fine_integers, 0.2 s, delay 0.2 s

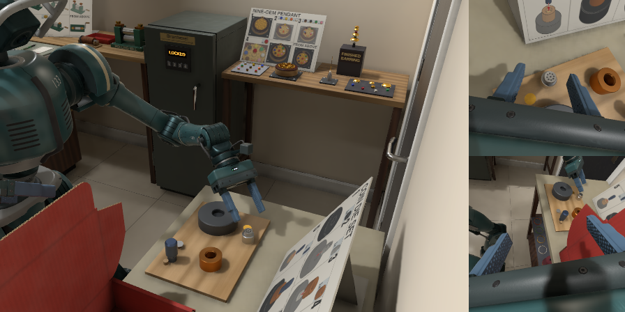R 300 -214 264, 27 81 -51, 91 -4 42, 110. L 589 131 81, 64 -42 -65, -54 -84 1, 62. Camera 865 -624 700, -34 80 -50, 92 40 3
29986,-21433,26398,-15692,-18948,-13025,11000,58939,13138,8130,25417,-7382,11701,6195

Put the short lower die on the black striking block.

29990,-21443,26391,-15689,-18943,-13026,11000,59111,12779,7674,25409,-7359,11715,5195
